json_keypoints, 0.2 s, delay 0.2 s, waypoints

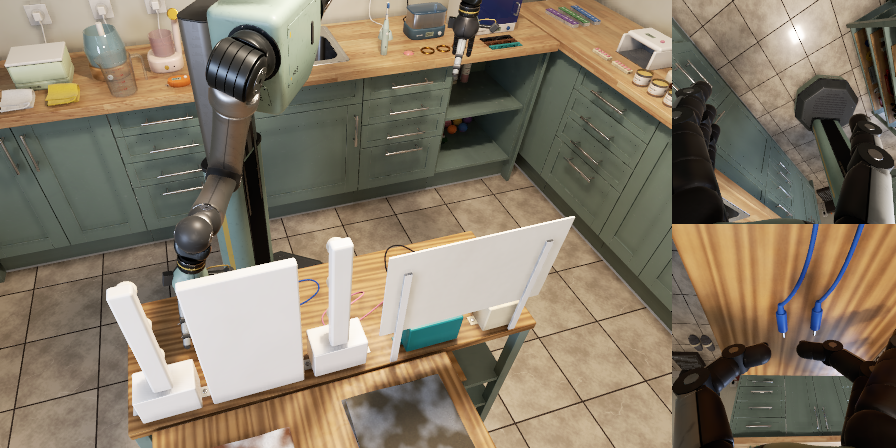R 45 -571 45, -18 -18 -97, 68 -73 0, 22, tips 0 -21 129, 23 102 129, 0 19 131, -23 102 129. L 501 418 276, 0 0 -100, 0 -100 0, 126, tips 0 76 145, 23 -74 147, 0 -74 147, -23 -74 147. Base. Camera 572 -1123 994, -21 69 -70, 95 30 1
{"right": {"points": [67.2, -550.1, 161.4, 30.9, -555.9, 45.2, 59.4, -586.6, 45.4], "thumb": [0.0, -20.7, 128.5], "index": [23.0, 102.3, 129.5], "middle": [0.0, 18.8, 130.6], "ring": [-23.0, 102.3, 129.2]}, "left": {"points": [501.0, 418.4, 395.6, 500.8, 345.1, 275.7, 500.8, 491.2, 275.4], "thumb": [0.0, 75.8, 144.9], "index": [23.0, -74.1, 146.5], "middle": [0.0, -74.1, 146.5], "ring": [-23.0, -74.1, 146.5]}, "base": [0.0, 0.0, 0.000]}

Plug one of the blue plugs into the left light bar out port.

{"right": {"points": [63.7, -553.2, 157.0, 27.2, -559.6, 41.1, 54.9, -589.5, 41.2], "thumb": [0.0, -20.2, 128.7], "index": [23.0, 102.5, 129.6], "middle": [0.0, 17.5, 130.1], "ring": [-23.0, 102.4, 129.1]}, "left": {"points": [501.2, 419.1, 395.2, 501.0, 346.0, 275.2, 501.0, 492.1, 275.1]}, "base": [0.2, -0.3, 0.000]}
